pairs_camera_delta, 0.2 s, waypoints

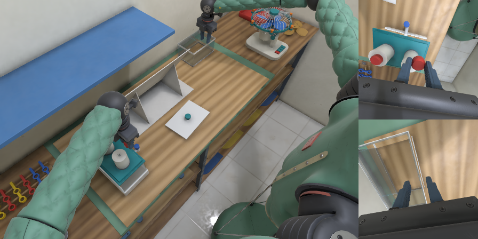R 151 -468 1370, 0 57 82, 71 58 -40, 34. L -185 81 835, 1 57 82, 76 53 -37, 29. Base. Camera 1021, 0 -57 -82

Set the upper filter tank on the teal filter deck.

R: position x=+0 y=+0 z=+1 rotation rx=+0.1 ry=+0.2 rz=+0.3 | L: position x=-33 y=+17 z=-3 rotation rx=-0.1 ry=-2.7 rz=-3.0 grip=-11 | base forward=+0 left=+0 turn_left=+0.0
